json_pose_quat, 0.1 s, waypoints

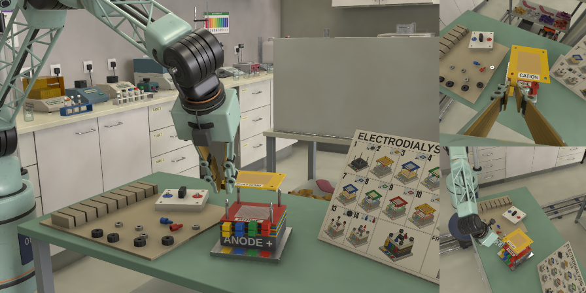R 830 -346 1040, 6 50 -86, 99 -14 -1, 16. Base. Camera 1005 -1465 1397, -15 96 -23, 99 15 -3
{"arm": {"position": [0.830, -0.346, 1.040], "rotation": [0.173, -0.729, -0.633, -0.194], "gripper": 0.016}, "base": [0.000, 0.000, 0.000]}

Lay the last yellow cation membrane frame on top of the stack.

{"arm": {"position": [0.830, -0.347, 1.008], "rotation": [0.155, -0.734, -0.636, -0.181], "gripper": 0.011}}
